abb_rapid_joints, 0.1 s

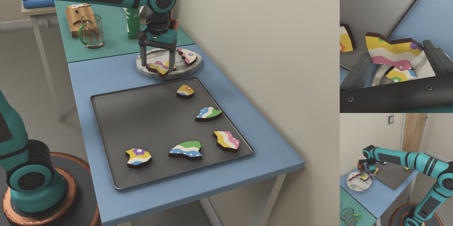R joints 2 -12 115 0 77 -46, 524 -17 75, -1 0 -100, -70 72 0, 83. Camera 158 -808 589, 36 68 -64, 89 -45 3
MoveAbsJ [2.0,-12.2,115.4,-0.3,77.1,-46.0], vmax, fine, tool0;
g_MoveTo 83.4;

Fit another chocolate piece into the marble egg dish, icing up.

MoveAbsJ [-2.6,-4.8,109.4,0.2,75.4,-21.6], vmax, fine, tool0;
g_MoveTo 81.0;
